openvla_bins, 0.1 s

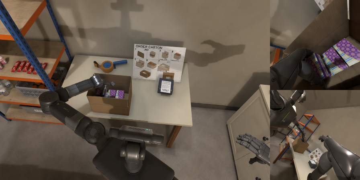R 516 296 860, -57 6 82, -57 -75 -34, 96, tips 15 -36 106, 21 130 107, 4 131 108, -12 131 105, -30 124 85. L -243 3 1343, -10 68 73, -6 73 -68, 94, tips 15 8 124, 20 -101 125, 4 -100 126, -12 -101 122, -28 -96 106. Base. Camera 2047, 0 -57 -82

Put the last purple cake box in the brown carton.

128 128 128 128 128 128 255 128 128 128 128 128 128 128 128 128 128 128 128 128 128 128 129 134 136 128 128 128 209 128 127 128 128 128 128 128 130 128 128 128 128 128 128 128 128 128 128
